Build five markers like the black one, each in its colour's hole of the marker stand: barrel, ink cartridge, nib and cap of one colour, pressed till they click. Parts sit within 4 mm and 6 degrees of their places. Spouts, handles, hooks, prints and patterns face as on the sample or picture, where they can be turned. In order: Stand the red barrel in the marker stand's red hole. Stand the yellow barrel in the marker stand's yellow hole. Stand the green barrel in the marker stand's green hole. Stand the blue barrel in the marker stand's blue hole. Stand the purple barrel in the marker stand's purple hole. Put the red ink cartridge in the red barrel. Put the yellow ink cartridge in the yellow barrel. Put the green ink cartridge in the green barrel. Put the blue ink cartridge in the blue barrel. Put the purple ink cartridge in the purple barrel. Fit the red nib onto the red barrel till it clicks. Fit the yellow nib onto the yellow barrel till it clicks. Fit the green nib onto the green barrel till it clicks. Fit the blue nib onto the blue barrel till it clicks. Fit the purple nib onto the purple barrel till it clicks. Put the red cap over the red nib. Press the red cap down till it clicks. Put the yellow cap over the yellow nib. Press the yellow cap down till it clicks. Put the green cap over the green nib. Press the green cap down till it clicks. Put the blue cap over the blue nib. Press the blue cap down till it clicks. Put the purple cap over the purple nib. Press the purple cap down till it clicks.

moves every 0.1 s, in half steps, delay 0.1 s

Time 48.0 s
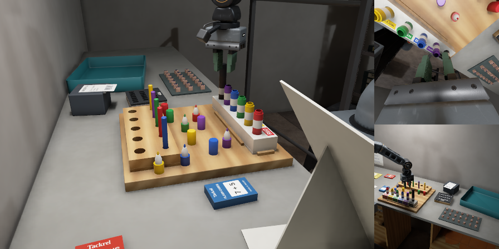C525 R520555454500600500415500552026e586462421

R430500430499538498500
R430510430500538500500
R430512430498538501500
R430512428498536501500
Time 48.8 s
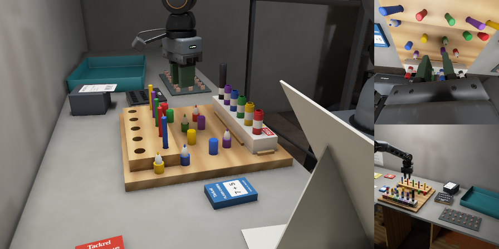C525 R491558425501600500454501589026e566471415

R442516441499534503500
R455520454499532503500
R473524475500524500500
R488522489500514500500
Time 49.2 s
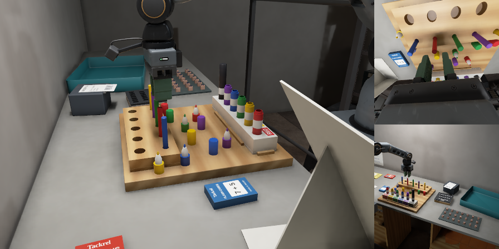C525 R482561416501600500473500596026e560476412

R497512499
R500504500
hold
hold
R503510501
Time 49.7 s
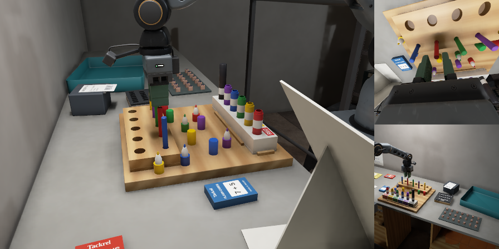C525 R481564415501600500477500597026e558478411

R503518501
R502516499
R500510500
R500510500
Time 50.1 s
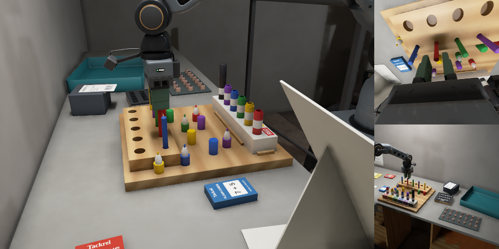C525 R481566415501600500477500597026e557479411

R500514500
R500510500
hold
hold
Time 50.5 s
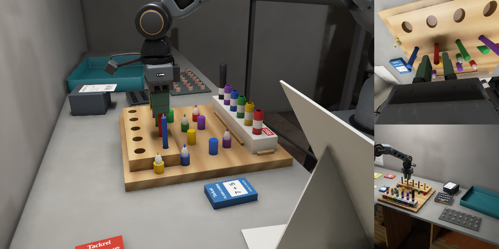C525 R481569415501600500476500597026e556480411

R500500500500500500474
hold
hold
hold
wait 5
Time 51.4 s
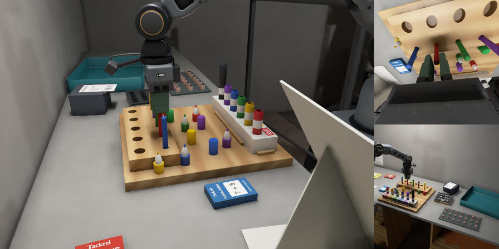C525 R481569415501600500476500597012e556480411

hold
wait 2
R500480500
R500458500
R506434500
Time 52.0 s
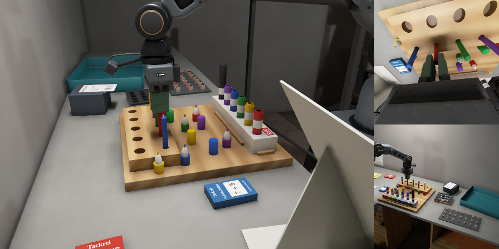C525 R481566415501600500476500597011e558478411

R517426501
R546434499
R579452497
R604464495
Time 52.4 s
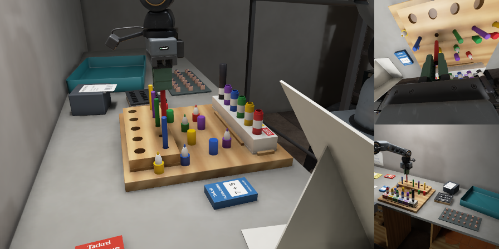C525 R485554415500600500476500597011e564473411

R612468494
R614470494
R612470494
R613472496
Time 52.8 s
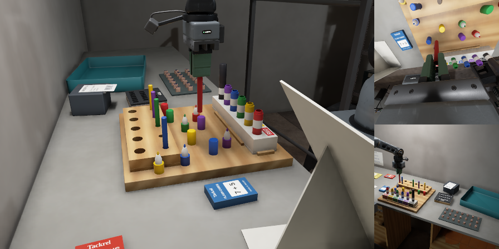C525 R510546413500600500476500597011e591460410

R613472496
R604478495
R589486496
R558502498
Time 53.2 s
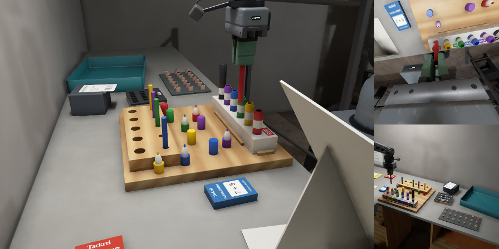C525 R532541412500600500476500597011e612457409

R529516499
R508516499
hold
hold
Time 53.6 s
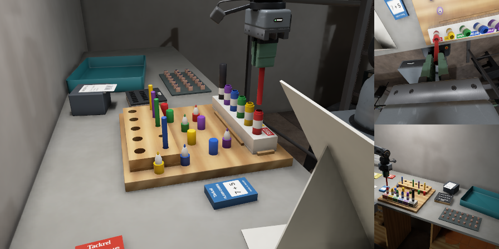C525 R538542412501600500476500597011e615457409

hold
R500512500
R500524500
R500530500
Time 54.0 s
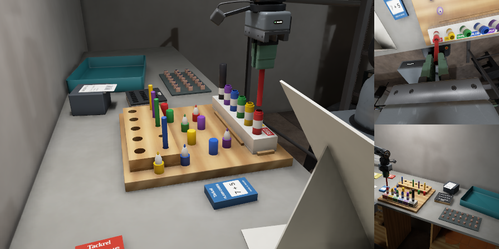C525 R538545412501600500476500597011e614457409

R500530500
R500530500
R500528500
R500528500
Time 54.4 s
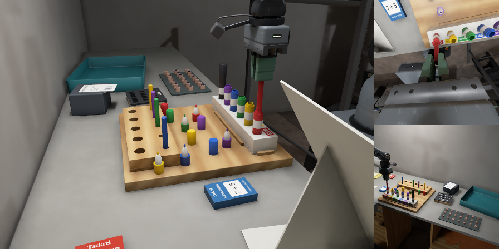C525 R538550412501600500476500597011e611457409

R500530500
R500542500
R500552500
R500554500
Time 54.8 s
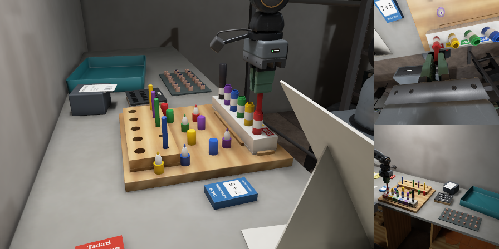C525 R538560412501600500477500597011e605457409

R500548500
R500534500
R500522500
R500510500
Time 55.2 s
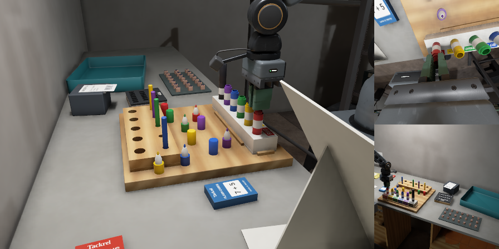C525 R538567412501600500477500597011e599458409

R500504500
hold
hold
R500500500500502500516
hold
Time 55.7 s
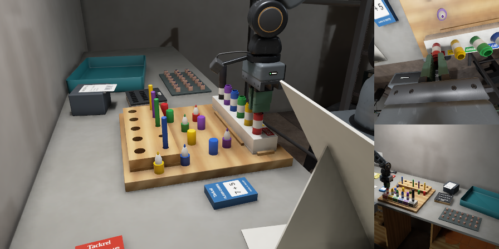C525 R538568412501600500477500597011e598458409

R500500500500500500500
hold
hold
hold
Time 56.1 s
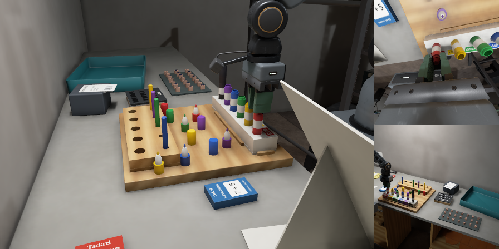C525 R538568412501600500477500597023e598458409

hold
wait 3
R496480501
R490460508
R466454524
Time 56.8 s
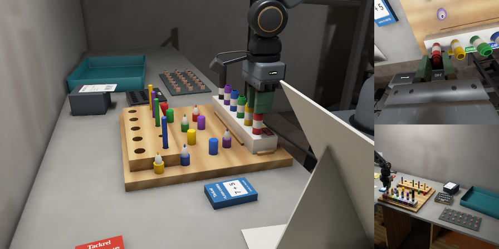C525 R538567412501600500477500597027e599458409

R436462542
R414480558
R406492565
R404500566
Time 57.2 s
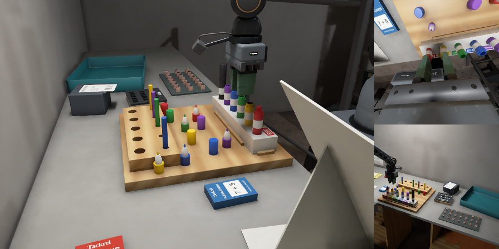C525 R527559420501600500477501597027e595459411

R402502566
R402504566
R402502566
R402502566
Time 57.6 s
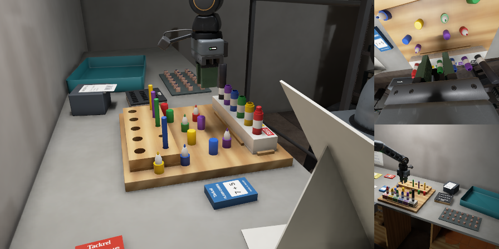C525 R507559434501600499477501597027e577465417

R402502566
R402504566
R403504564
R410506559
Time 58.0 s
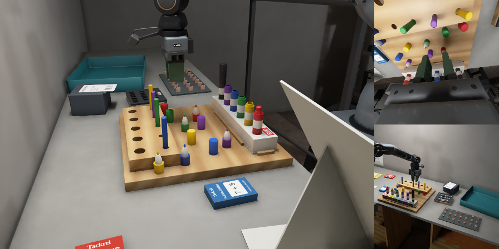C525 R487559448501600499477501597027e561477424

R424512551
R451520531
R475524515
R491516503
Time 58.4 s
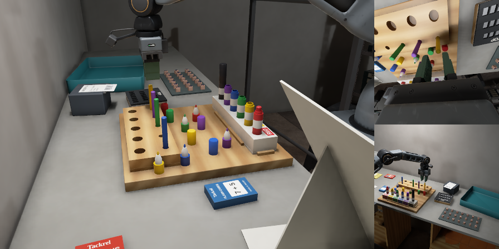C525 R471563459501600499477501597027e549494431

hold
hold
hold
hold
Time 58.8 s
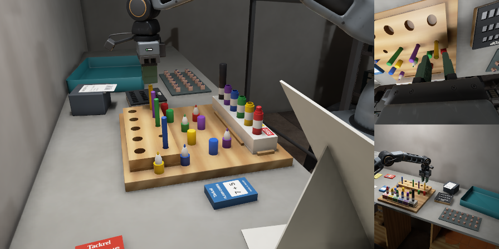C525 R471564459501600500477501597027e548495431

R500510500
R502518499
R502518499
R500510500
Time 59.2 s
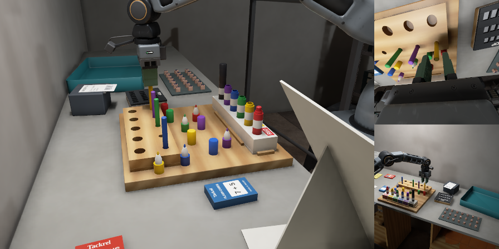C525 R471566459501600500477500597027e548495431

R500510500
R500512500
R500510500
hold
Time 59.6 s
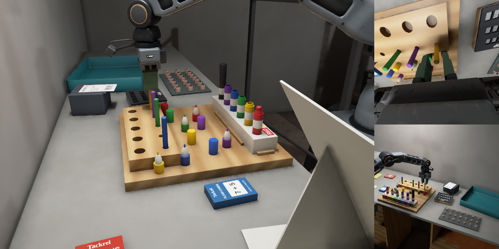C525 R471569459501600500477500597027e548495431

hold
hold
R500500500500500500473
hold
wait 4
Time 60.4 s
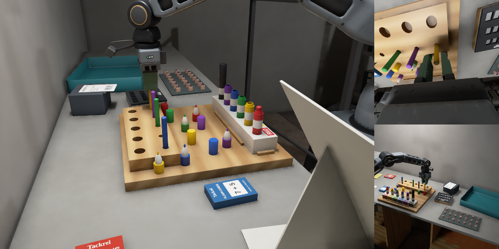C525 R471569459501600500477500597017e548496431

hold
hold
hold
hold
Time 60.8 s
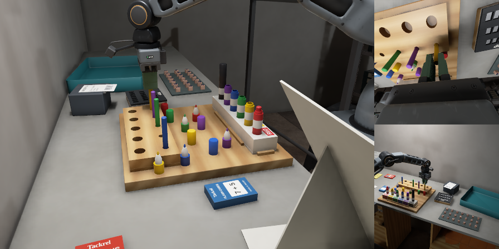C525 R471569459501600500477500597011e548496431

hold
hold
hold
R500482500
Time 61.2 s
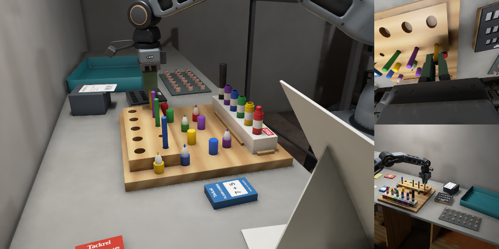C525 R471569459501600500477500597011e548496431

R502462499
R502438499
R509430495
R532438483
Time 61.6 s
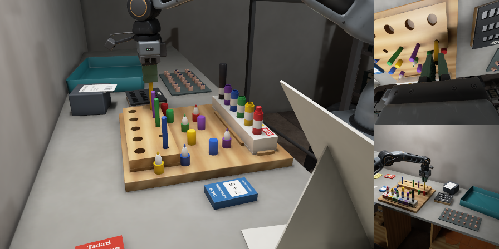C525 R471560459500600500477500597011e550492431

R561454467
R580468456
R590474453
R594478452
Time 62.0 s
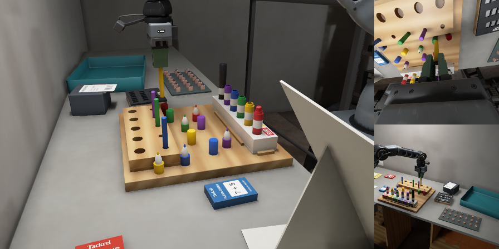C525 R481551453500600500477500597011e559480426

R596478451
R595478449
R595478449
R596478451
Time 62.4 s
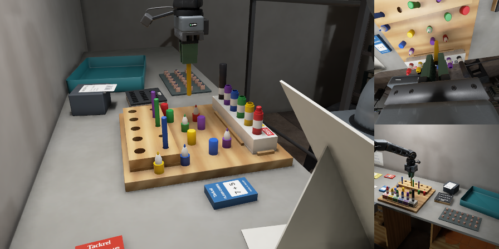C525 R501547443500600500477500597011e577466419

R594478452
R594478452
R592478453
R582484456
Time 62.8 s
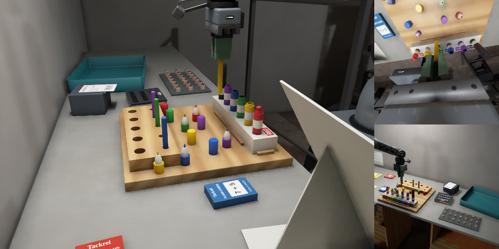C525 R520542432500600500477500597011e596459413

R570494464
R543508477
R520516489
R503514497
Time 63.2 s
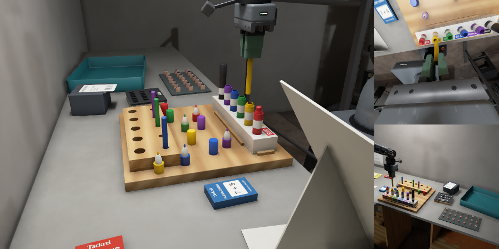C525 R535541425500600500477500597011e611457409

hold
hold
hold
R500512500
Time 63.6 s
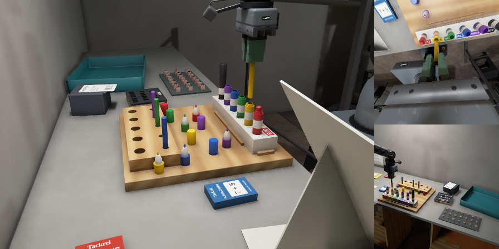C525 R535543424501600500477500597011e610457409

R502524499
R502530499
R500528500
R500528500
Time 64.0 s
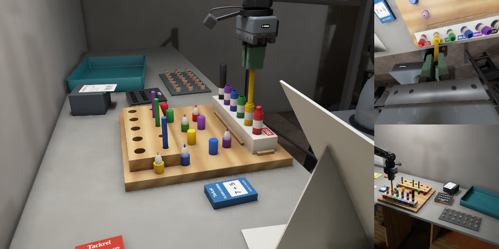C525 R535547424501600500477500597011e609457409

R500528500
R500528500
R500532500
R500542500
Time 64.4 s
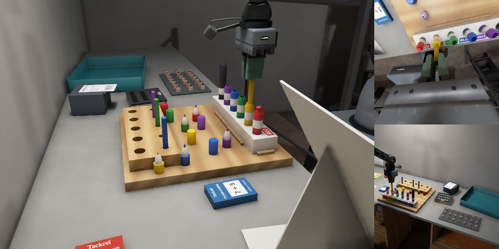C525 R535553424501600500477500597011e606457410

R498552501
R500554500
R500548500
R500534500
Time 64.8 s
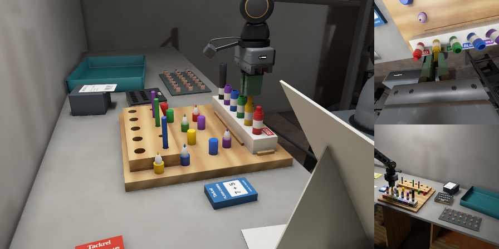C525 R535565424501600500477500597011e597458412

R500522500
R500510500
hold
hold
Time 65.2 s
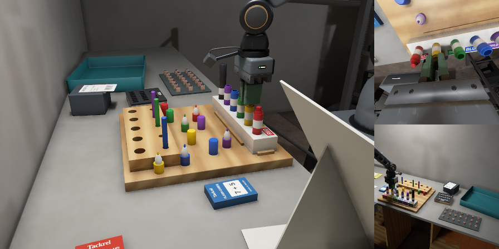C525 R535568424501600500477500597011e595459412

R500500500500500500516
hold
hold
hold
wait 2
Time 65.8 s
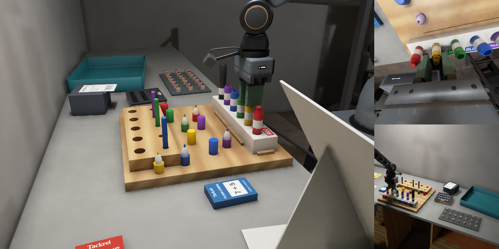C525 R535568424501600500477500597027e595459412

hold
hold
R496480501
R488460502
R457454504
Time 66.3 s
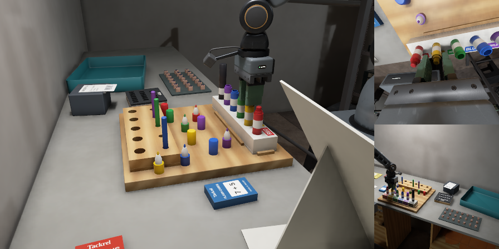C525 R535567424501600500477500597027e596459412

R424464506
R396480509
R387494508
R383502509
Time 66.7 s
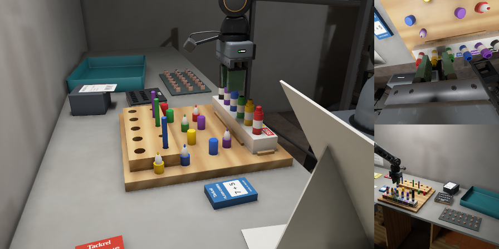C525 R521559426501600500477500597027e590460413

R381504510
R381502510
R385504509
R395508508
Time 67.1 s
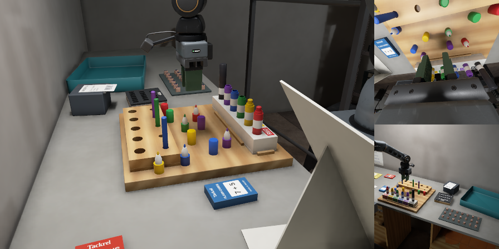C525 R497559428501600500477501597027e570469416

R410512507
R441518505
R472524503
R492516501
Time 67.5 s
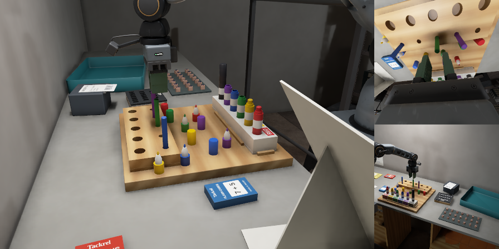C525 R479562429501600500477501597027e556480417

R498506501
hold
hold
R500510500
